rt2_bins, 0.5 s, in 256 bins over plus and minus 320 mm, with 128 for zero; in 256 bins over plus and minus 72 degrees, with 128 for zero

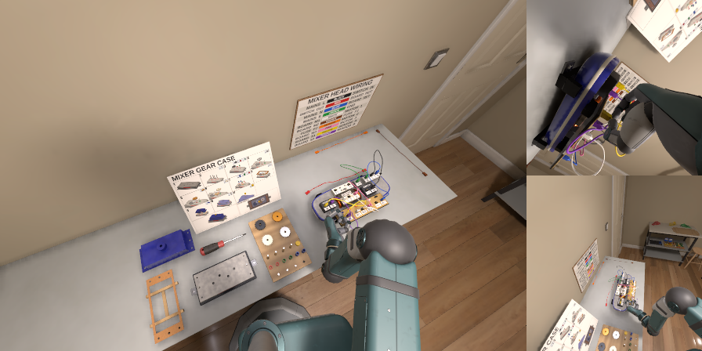R 325 508 121, 87 48 -11, -47 88 6, 0, tips 18 38 105, 19 56 106, 7 44 70. Base. Head 82 58. Camera -50 242 931, 7 52 -85, 99 -14 0

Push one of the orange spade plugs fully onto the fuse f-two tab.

0 127 127 129 128 128 128 232 128 128 128 128 128 128 128 128 128 128 128 128 128 128
